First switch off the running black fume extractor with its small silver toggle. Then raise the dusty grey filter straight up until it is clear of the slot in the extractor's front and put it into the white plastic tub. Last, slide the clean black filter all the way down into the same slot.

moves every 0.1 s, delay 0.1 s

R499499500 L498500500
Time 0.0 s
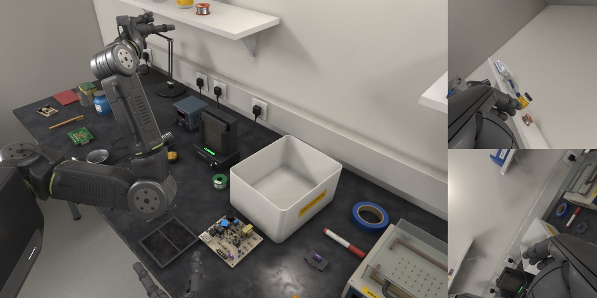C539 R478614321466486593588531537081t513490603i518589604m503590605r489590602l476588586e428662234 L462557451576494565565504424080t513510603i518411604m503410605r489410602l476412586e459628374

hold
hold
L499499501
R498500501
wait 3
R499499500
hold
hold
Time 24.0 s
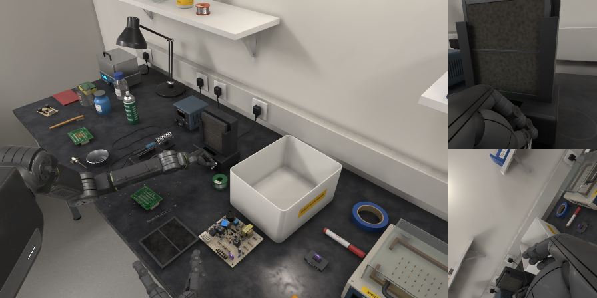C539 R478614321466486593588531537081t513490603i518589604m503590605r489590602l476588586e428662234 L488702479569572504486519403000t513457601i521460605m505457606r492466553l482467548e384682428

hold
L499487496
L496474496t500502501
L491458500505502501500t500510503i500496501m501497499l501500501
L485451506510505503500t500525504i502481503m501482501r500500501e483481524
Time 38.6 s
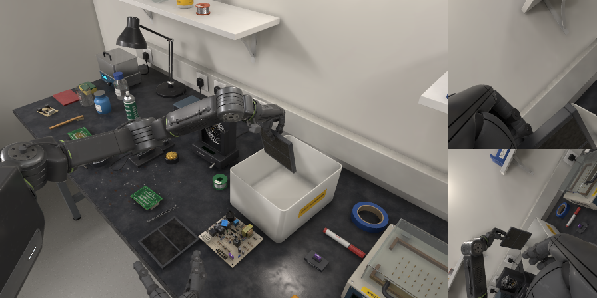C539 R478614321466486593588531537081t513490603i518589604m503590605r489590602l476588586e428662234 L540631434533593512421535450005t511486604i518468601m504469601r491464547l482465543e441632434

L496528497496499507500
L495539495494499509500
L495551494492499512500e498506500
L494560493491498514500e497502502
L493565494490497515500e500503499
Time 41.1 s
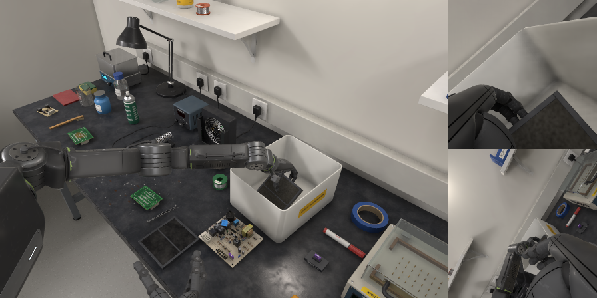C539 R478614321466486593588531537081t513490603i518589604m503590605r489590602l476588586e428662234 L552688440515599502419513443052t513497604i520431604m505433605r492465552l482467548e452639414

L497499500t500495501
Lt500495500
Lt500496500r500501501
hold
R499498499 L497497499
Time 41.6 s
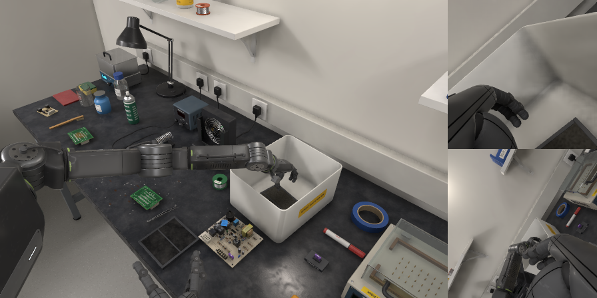C539 R478614321466486593588531537081t513490603i518589604m503590605r489590602l476588586e428662234 L552689441515599502419514443045t513490604i520431605m505432605r492466555l482468550e452639414

R499494499e500494501 L497493499e501492497
R499487500e500487501 L497486499e502485497
R498478500e500479501 L497477499e502477497
R498471500e502473501 L497470499e501473499
R498466500e504470501 L497465499e500471501
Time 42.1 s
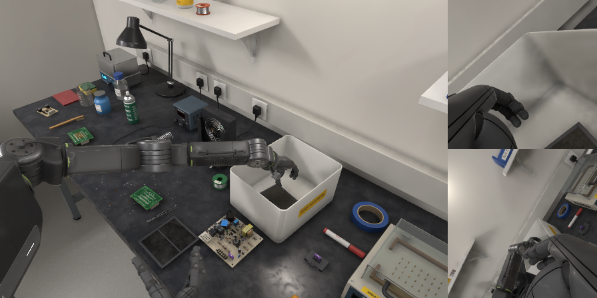C539 R478608321466486593588531537081t513490603i518589604m503590605r489590602l476588586e428656234 L552683441515599502419514443045t513490604i520431605m505432605r492466555l482468550e452633414

R499467500e504470501 L497467499e501471500
R499470500e502472501 L497469499e501472499
R499472499e501473501 L498471499e502471497
R498473499e501474501 L497472500e502472497
R498473499e500474501 L497473500e502472497
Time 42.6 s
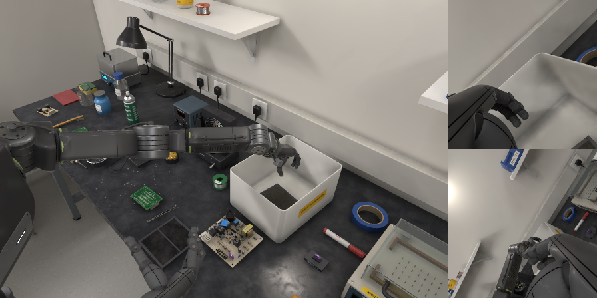C539 R478597321466486593588531537081t513490603i518589604m503590605r489590602l476588586e429647234 L552671441515599502419514443045t513490604i520431605m505432605r492466555l482468550e451624415

R498473500e501473501 L497472499e501472497
R499474500e500474501 L497473499e502472496
R499473500e501473501 L497471499e502472497
R499473499e501474501 L497472499e502472496
R498475499e500475501 L497474499e502472495
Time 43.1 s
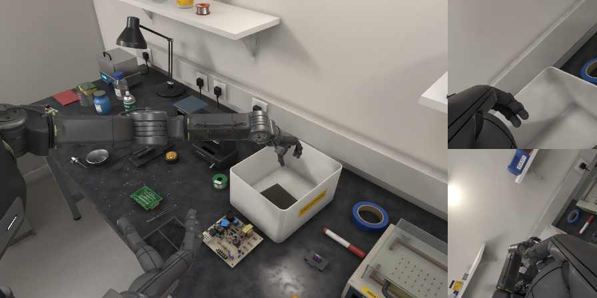C539 R478585321466486593588531537081t513490603i518589604m503590605r489590602l476588586e428633234 L552659441515599502419514443045t513490604i520431605m505432605r492466555l482468550e451611415

R498480499e497478501 L497480499e504474493
R498488500 Le503482493
hold
hold
L498498499
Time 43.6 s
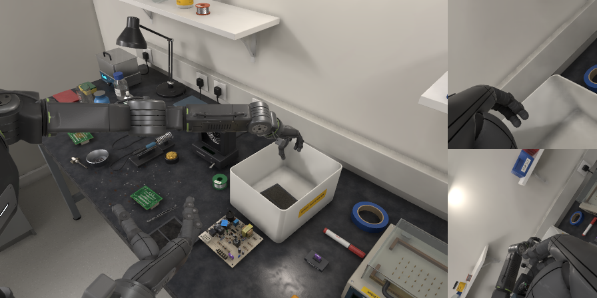C539 R478580321466486593588531537081t513490603i518589604m503590605r489590602l476588586e427628234 L552654441515599502419514443045t513490604i520431605m505432605r492466555l482468550e452604414

hold
hold
hold
R498502497 L489498499497498497500t500495500i500505500m500505500
R498505493 L480498499494495494500
R498511487 L467499499489492491500t500495500i500505500
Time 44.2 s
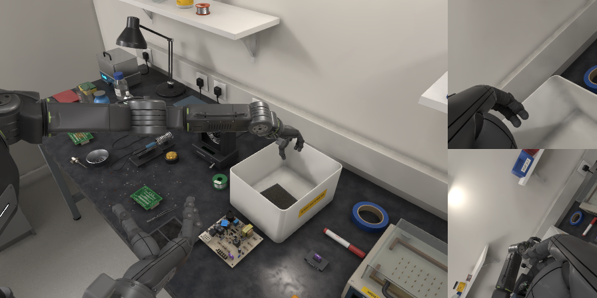C539 R478580320466486593588531537081t513490603i518589604m503590605r489590602l476588586e427628234 L551654440517599501420514442041t513488604i520434605m505434605r492466555l482468550e448608419

R498517481 L457499498485490488500t500499500i500501500m501500500
R498523473 L452499498483489487500t500494500i500503500m500502500r500500499l500499500
R498529467 L450499497482489486500t500499500i500502500r500499500e444517545
R498533463 L450499496482489486500t500496500
R499535461 L451500496482489486500t501489498i499506500m500506499r500500498l500500498
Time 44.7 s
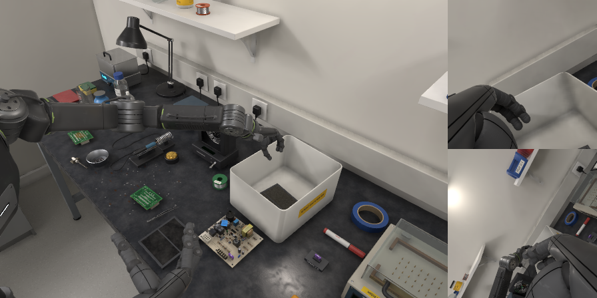C539 R478589311466486593588531536081t513490603i518589604m503590605r489590602l476588586e417632230 L535654439535593485432514428031t513482604i520438605m505438605r492466555l482467550e426617440

R499535461 L451500496482488486500t500501500i500500501m500500501r500500501l500500501
R499533462 L452501496482488486500i500499500m500499500l500500501
R498530466 L451501496482488486500r500500501
R498525471 L451502495482488486500e452493520
R498519478 L450504494482487487500
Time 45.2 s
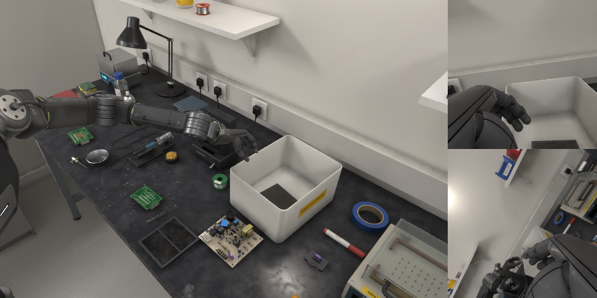C539 R478603296466486593588531536081t513490603i518589604m503590605r489590602l476588586e406636227 L516654437556578472447507415031t513483604i520439605m505439605r492466556l482467550e404618450

R499513485 L448507492482487487500
L446511490483485488500
R499503496 L445514487483484489500e454510500
L443519484484482490500e448532485
L441524482486481492500e440553466
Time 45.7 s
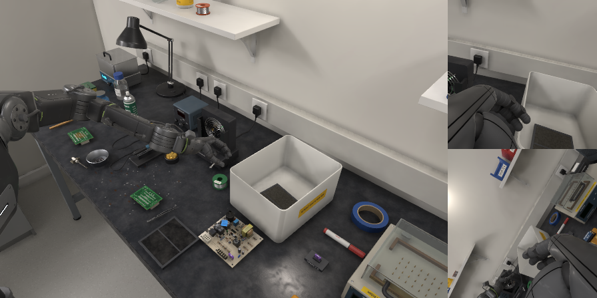C539 R478607291466486593588531537081t513490603i518589604m503590605r489590602l476588586e404637227 L498657434573561468463495407032t513483604i520438605m505439605r492466555l482467550e389617454

L439530481488479495500e435567445
L439535480490477498500e437564433
L440539478491477500500e444553430
L442541475492477502500e449544423
L444542474492478503500e452536416
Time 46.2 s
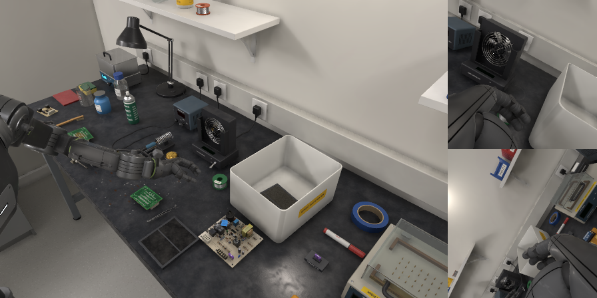C539 R478607291466486593588531537081t513490603i518589604m503590605r489590602l476588586e404637227 L473670425584551483493479403032t513483604i520438605m505439605r492466555l482467550e361642429

L447544475492479503500e456526414
L455547479494482502500e467515428
L465550483495486502500e479508447
L478546489e492505467
L489537495498496501500e499504482
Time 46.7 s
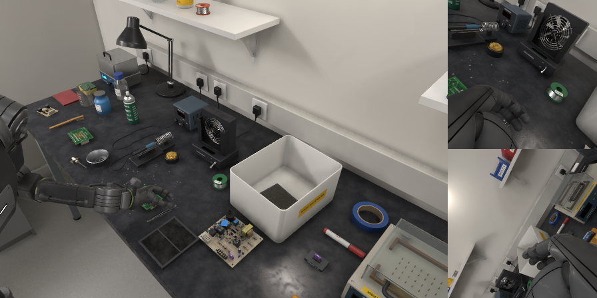C539 R478607290466486593588531537081t513490603i518589604m503590605r489590602l476588586e404637227 L454689416585553500518470406032t513483604i520438605m505439605r492466555l482467550e348650402

L496523499e502503492
Le502502497
hold
hold
hold
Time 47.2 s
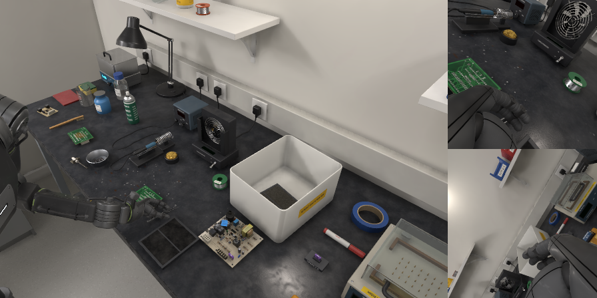C539 R478608291466486593588531537081t513490603i518589604m503590605r489590602l476588586e404637227 L453697416585553501521469407032t513483604i520438605m505439605r492466555l482467550e348650400

hold
L499500501
R498499502 L499500502
hold
hold
R498499501
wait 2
L500509500
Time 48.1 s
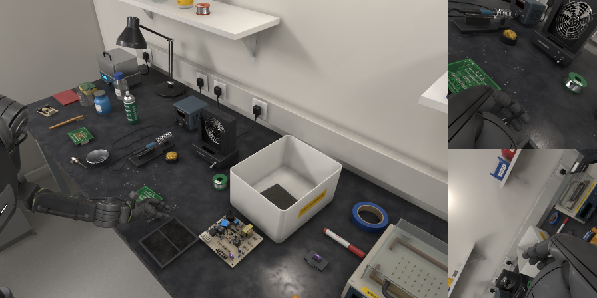C539 R478607291466486593588531537081t513490603i518589604m503590605r489590602l476588586e404637227 L452697416585553501521469407032t513483604i520438605m505439605r492466555l482467550e348650400

L500517499
L501521498
L503518496500501500500e507504498
L506511494500502500500
L510505492500504500500
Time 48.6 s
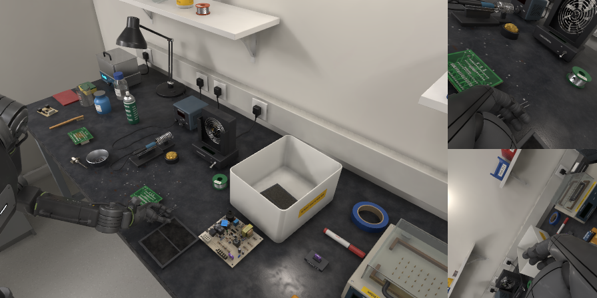C539 R478607291466486593588531537081t513490603i518589604m503590605r489590602l476588586e404637227 L453703415585553501520469407032t513483604i520438605m505439605r492466555l482467550e350652398

L515501488500506500500
L521500483500508500500
L525500478500510500500
L527500475500511500500
L527499471500511500500e521507502
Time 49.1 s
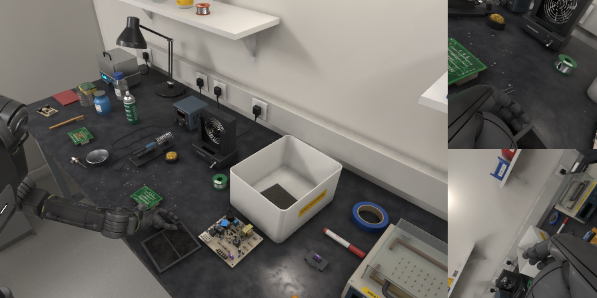C539 R478607291466486593588531537081t513490603i518589604m503590605r489590602l476588586e404637227 L460704409585553494512470405032t513483604i520438605m505438605r492466555l482467550e355654398

L527499470500511500500
L526499468500511500500
L524499467500512500500
L521499467499511500500
L518499469499510500500
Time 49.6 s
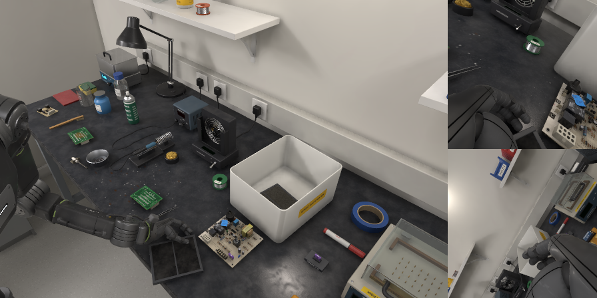C539 R478607291466486593588531537081t513490603i518589604m503590605r489590602l476588586e404637227 L472704395582553480496470405032t513483604i520438605m505438605r492466555l482467550e365657397

L515499472500509500500e515504499
L512499477500508500500
L509500480500507500500
L507500484500505500500
L503500489
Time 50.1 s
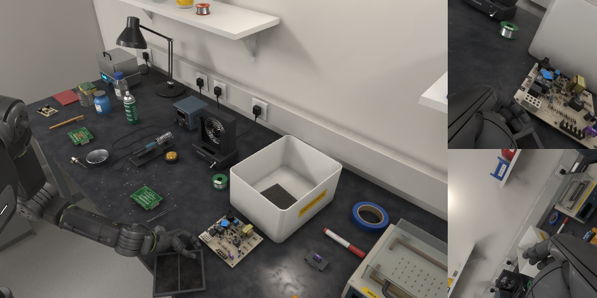C539 R478607291466486593588531537081t513490603i518589604m503590605r489590602l476588586e404637227 L478704385579553471486470406032t513483604i520438605m505438605r492466555l482467550e370659397

L501499495
hold
hold
hold
L498488505499501500500
L496478507498500500500
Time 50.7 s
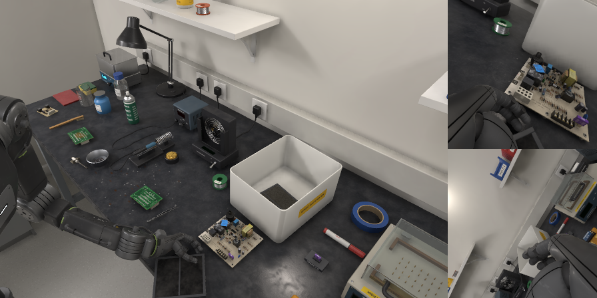C539 R478607291466486593588531537081t513490603i518589604m503590605r489590602l476588586e404637227 L479704382578554469483470406032t513483604i520438605m505438605r492466555l482467550e371659396

L487474506493499500500
L476478502486497501500e478493512
L468485497481496502500e471491511
L463492492477495503500e468489508
L461497489476495503500e467488504
